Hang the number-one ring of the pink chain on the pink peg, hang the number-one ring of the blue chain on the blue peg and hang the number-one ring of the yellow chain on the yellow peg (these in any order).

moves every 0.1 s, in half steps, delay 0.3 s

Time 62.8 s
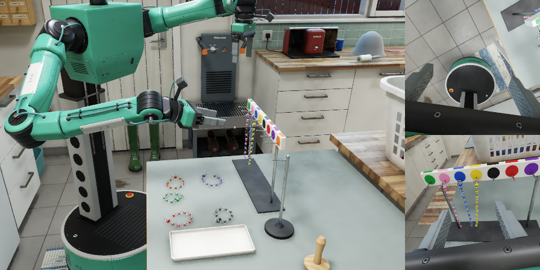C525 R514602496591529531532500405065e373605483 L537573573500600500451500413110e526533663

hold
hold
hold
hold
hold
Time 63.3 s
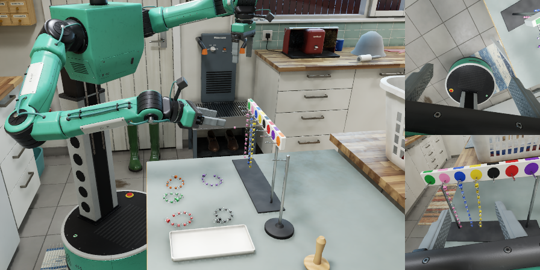C525 R514602496591529531532500405065e373605483 L537573573500600500451500413110e526533663

hold
hold
hold
hold
hold
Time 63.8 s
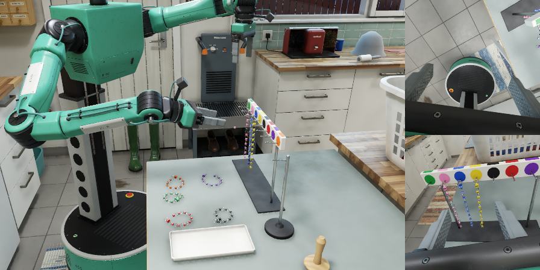C525 R514602496591529531532500405065e373605483 L537573574500600500451500413110e526533663

hold
hold
hold
hold
hold
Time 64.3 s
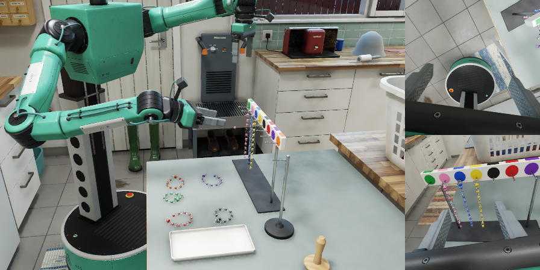C525 R514602496591529531532500405065e373605483 L537573574500600500451500413110e526533663

hold
hold
hold
hold
hold
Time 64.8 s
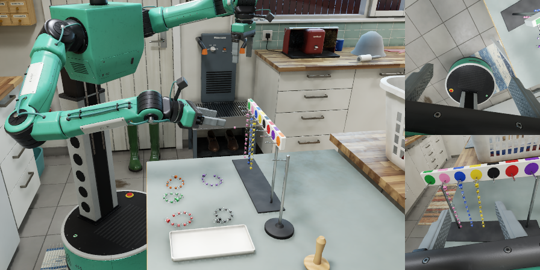C525 R514602496591529531532500405065e373605483 L537573574500600500451500413110e526533663

hold
hold
hold
hold
hold
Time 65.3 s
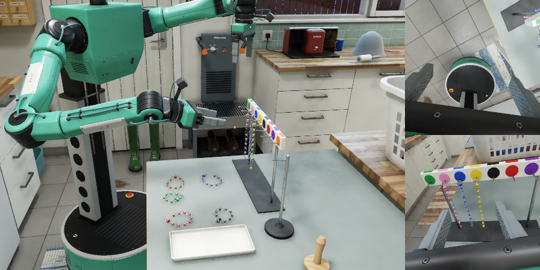C525 R514602496591529531532500405065e373605483 L537573573500600500451500413110e526533663

hold
hold
hold
hold
hold
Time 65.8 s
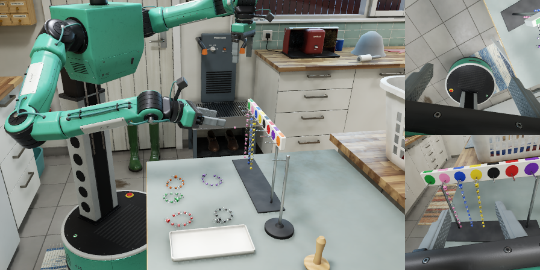C525 R514602496591529531532500405065e373605483 L537573573500600500451500413110e526533663

done
